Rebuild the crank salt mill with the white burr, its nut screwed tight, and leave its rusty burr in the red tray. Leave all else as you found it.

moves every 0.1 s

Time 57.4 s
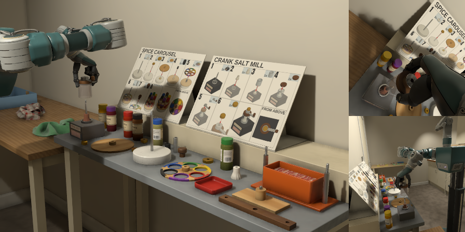C514 R405580732500600500574500567050t515511625i524575626m507576625r490542556l478541551e444525656

hold
R503500492500498500500
R509500483500496500500
R517500472500494500500
R522500464500492500500
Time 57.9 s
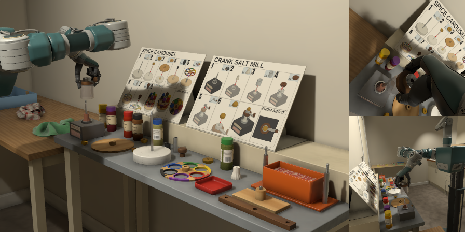C514 R409580726500600500571500570050t515511625i524575626m507576625r490542556l478541551e449525649

R526500458499490500500e529500449
R528500455499489500500e527499442
R528500455500490500500e524501437
R528500455500490501500t503523496r500501500e520504432
R528500455499489501500e514504430
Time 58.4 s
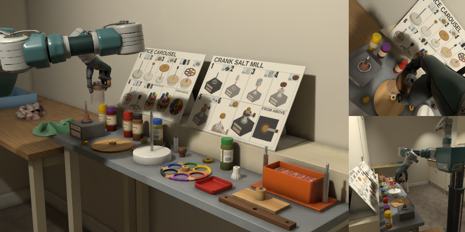C514 R424580704500600501557499582050t515510625i524575626m507576625r490542556l478541551e463526619

R528500455499489500500
R528500455500489500500
R528500455500490500500
R528500454499490500500
R528501455499489500500
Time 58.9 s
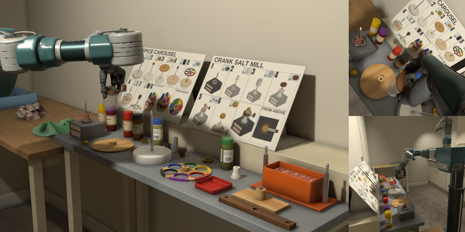C514 R440581681500600500541500591050t516510624i524575626m507575625r490543556l478541551e463530582

R526510459500490500500
R522522465500491500500
R513537477
R506548490e496508489
R500554498500499500500
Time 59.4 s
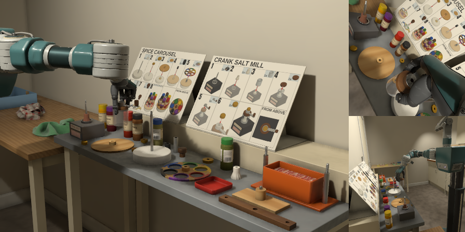C514 R450595666500600500530500596050t516510624i524575626m507575625r490543556l478541551e456536562

R498553500t500523497l500501500
R498549498500500500500
R498542498
R498531499
R498521500
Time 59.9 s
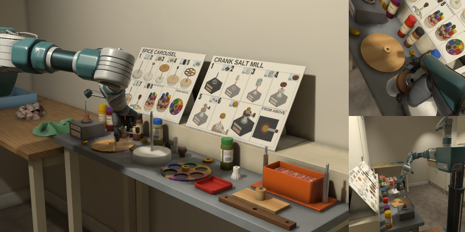C514 R450617666500600500529500596050t515510624i524575626m507575625r490543556l478542551e458542566

R498510501
hold
R499499500
hold
hold
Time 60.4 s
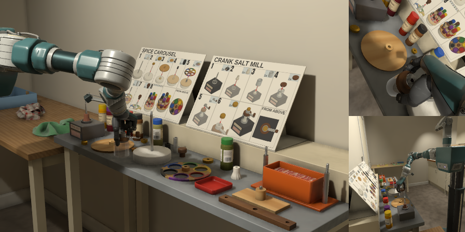C514 R450621666500600500529500596049t515510624i524575626m507575625r490543556l478542551e458543567

hold
hold
R498498500
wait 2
Rt502523497
hold
R499500500
R499503500
R498505500
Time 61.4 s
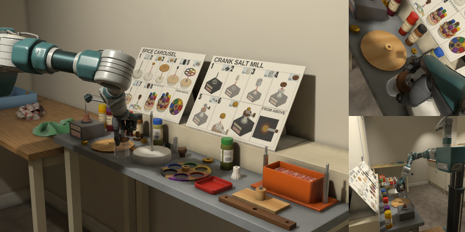C514 R450621666500600500529500596050t515510624i524575626m507575625r490543556l478542551e458543567

R498505500
R498505500
R499505500
R499499500
hold
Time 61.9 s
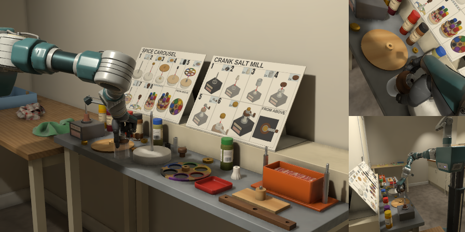C514 R450623666500600500529500596049t515510624i524574626m507575625r490543556l478542551e458544567

hold
hold
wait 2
Rt502518498i498491498m500492498
Rt501506500i499497500m500497500
Rt500499500i500501500m500501500
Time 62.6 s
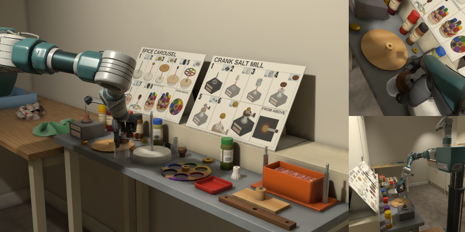C514 R450623666500600500529500596050t516510624i524575626m507575625r490543556l478542551e458543567

Rt500499500m500501500
Rt500499500i500502500m500502500
R498498500t500498500i500502500m500502500
R498490500t500495500i500507500m500507500r500499501l500499501
R499478500t499491500i500514500m500513500r500497503l500500503
R499464500t499495500i500512500r500498506l500499504
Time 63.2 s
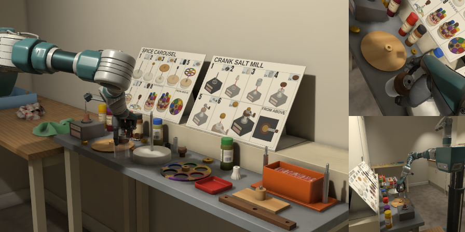C514 R450619666500600500529500596066t515503625i524584626m507584625r490541557l478542552e458542566

R498453501t500505500i499495500m500495500r500499509l501497507
R498446501t500512500m500488500
R497445504t500512500m500488500
R489454515t500511500i500495500
R480466529t500510500i500494500m500495500e515490531
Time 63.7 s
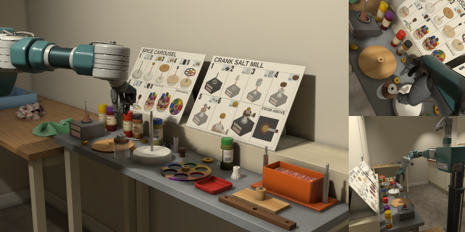C514 R449594668500600500529500596049t515513625i523579626m507576626r490540566l478539559e457536564

R472482542t500508500i500494500e519491549
R469493547t500503499i500496499m500496499r500500499e519495558
R466500548m500499500r501500500e515499562
R466500548t500502499i500497499m500498499r500500499e510500564
R466500547t501511499i500494499m500495499r500500498l501501499e504500565
